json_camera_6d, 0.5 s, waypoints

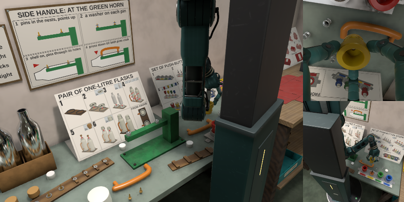R 275 12 1134, 5 89 45, -97 15 -20, 48, tips 0 -32 152, 28 16 153, -28 16 153. Base. Camera 1391, -5 -90 -44
{"arm": {"position": [0.275, 0.012, 1.134], "rotation": [0.244, 0.425, -0.872, -0.969, 0.150, -0.197], "gripper": 0.048, "thumb": [0.000, -0.032, 0.152], "index": [0.028, 0.016, 0.153], "middle": [-0.028, 0.016, 0.153]}, "base": [0.000, 0.000, 0.000]}

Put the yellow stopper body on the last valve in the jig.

{"arm": {"position": [0.360, 0.013, 1.080], "rotation": [0.177, 0.427, -0.887, -0.983, 0.128, -0.135], "gripper": 0.033, "thumb": [0.000, -0.027, 0.151], "index": [0.021, 0.012, 0.150], "middle": [-0.021, 0.011, 0.150]}, "base": [0.000, 0.000, 0.000]}
